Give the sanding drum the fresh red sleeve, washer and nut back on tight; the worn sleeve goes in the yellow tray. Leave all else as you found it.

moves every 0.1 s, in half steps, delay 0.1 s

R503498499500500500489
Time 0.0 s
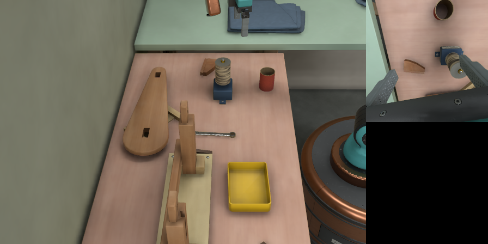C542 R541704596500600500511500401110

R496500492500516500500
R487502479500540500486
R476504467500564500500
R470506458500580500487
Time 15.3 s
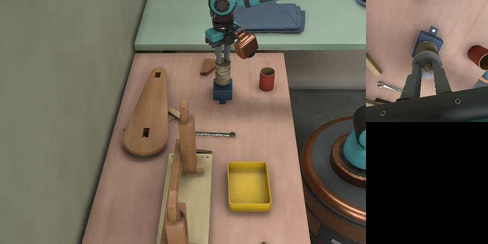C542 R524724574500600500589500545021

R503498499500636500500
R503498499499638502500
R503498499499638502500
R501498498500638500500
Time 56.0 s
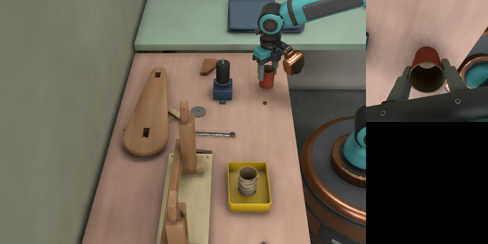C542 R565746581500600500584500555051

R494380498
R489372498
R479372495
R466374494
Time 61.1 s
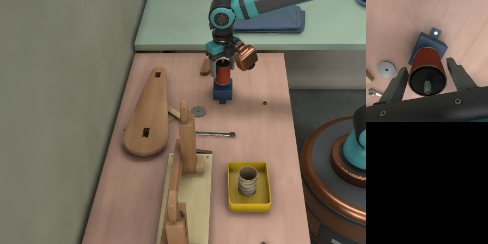C542 R524735574500600500584500555068

R491380489
R476386474
R451418448
R429456423500500500503
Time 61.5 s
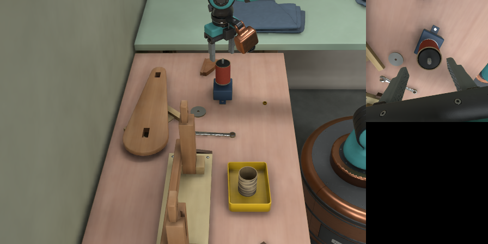C542 R523716573500600500584500554068

R413500410
R415536409
R429572423
R447602443
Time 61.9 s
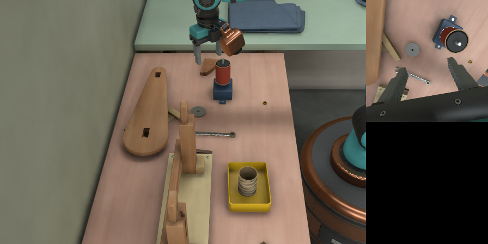C542 R510713560500600500584500554071

R465622462
R478632475
R487634484
R492628490
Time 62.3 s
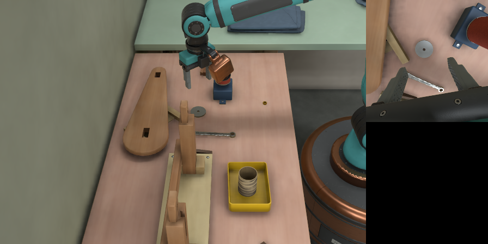C542 R502732552500600500584500554071

R497604493
R499578497
R503542499
hold
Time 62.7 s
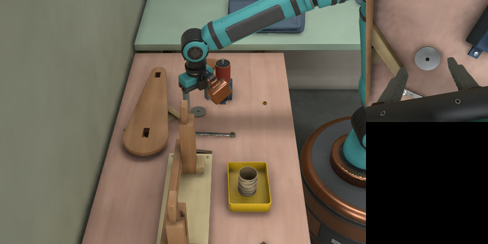C542 R501751550500600500584500554071

hold
hold
R501512498
R501526498500500500497
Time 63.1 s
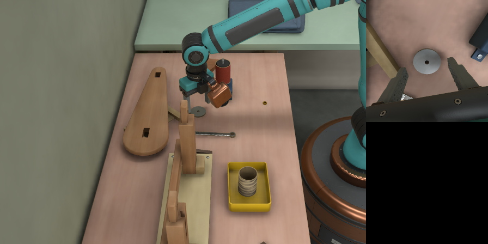C542 R501754550500600500584500554071

R501534498
R502530501
R503518499
hold
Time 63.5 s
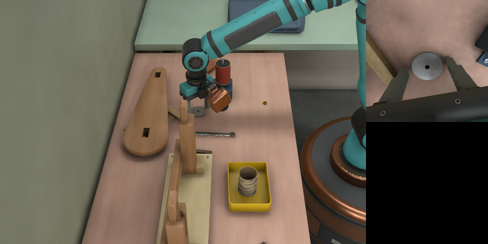C542 R501759550500600500584500554068

hold
R500498500502500501460
R502498501500500500460
R502498501500500500460
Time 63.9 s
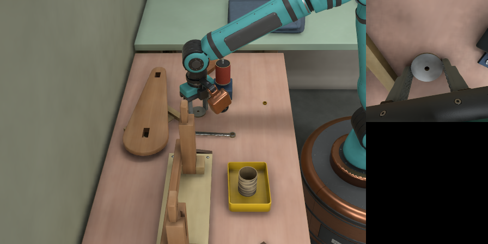C542 R501760550500600500584500554053

R502498501500500500490
R501498498500500500490
R501498498500500500490
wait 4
R502474501
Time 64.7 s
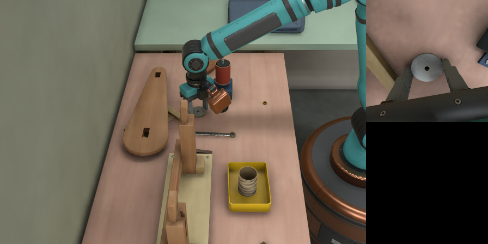C542 R501760550500600500584500554053

R502448501
R503412502
R507386504
R512370508
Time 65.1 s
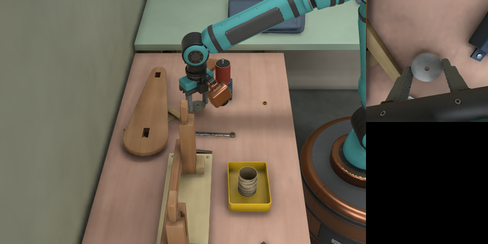C542 R501751550500600500584500554053

R517362514
R526362525
R538372537
R557396558
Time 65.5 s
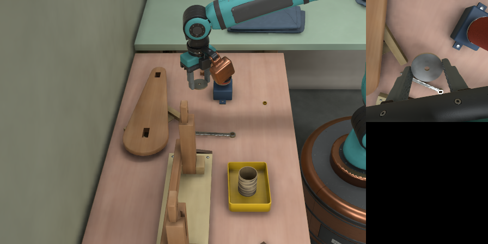C542 R504728553500600500584500555053

R575426575
R586460587
R588486588
R572508573
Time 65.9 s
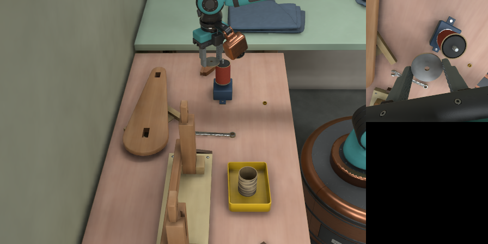C542 R516717566500600500584500555053

R553520550
R530518527
hold
hold
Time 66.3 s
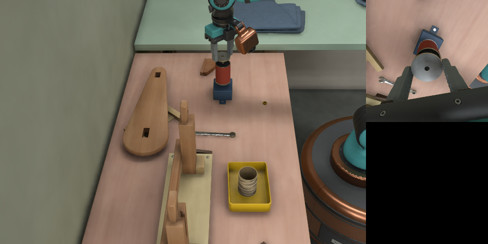C542 R524720574500600500584500554053

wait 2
R503502499
R502508501
R502514501
R500516500
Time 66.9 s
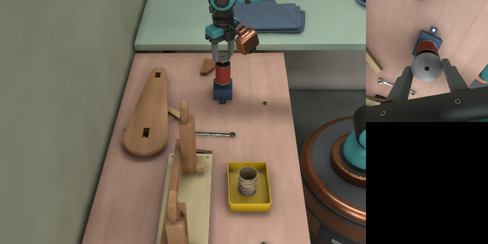C542 R524720574500600500584500554053

R501516498
R501516498
R503516499
R503514499
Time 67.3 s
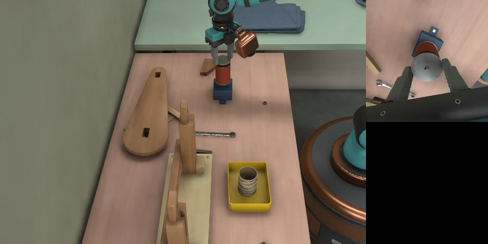C542 R524724574500600500584500554053

hold
hold
hold
R501498498499498502515
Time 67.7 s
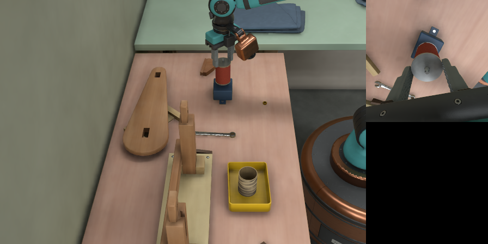C542 R524726574500600500584500554053

R501492498
R504476498500500500500
R512460496502502501495
R538454482502506501500
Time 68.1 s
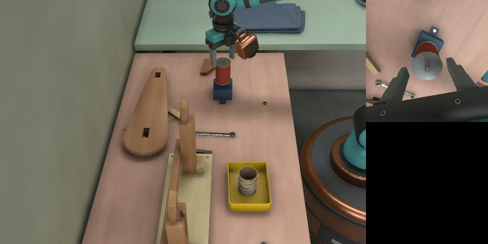C542 R524724574500600500584500555068

R570458468500510500487
R596470454500512500500
R610484448500512500490
R612506448500512500500
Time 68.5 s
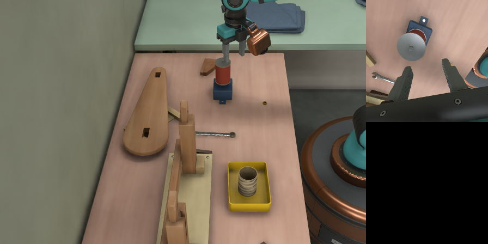C542 R536718569500600500586500550043

R608528450500512500490
R594558457498514499500
R578582466498514499497
R558604474498514499500
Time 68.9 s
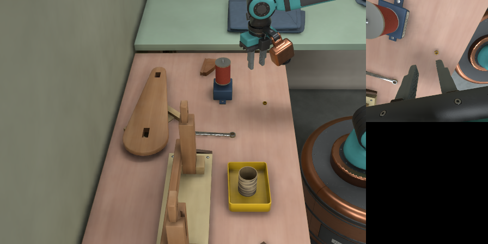C542 R553724561500600500590500544030

R541614482500512500500
R527616489500512500500
R516608494500512500500
R509588497
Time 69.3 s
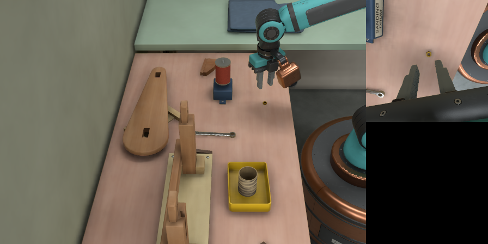C542 R559743558500600501593500537030

R506564499500506500500
R503536499
R503516499
hold
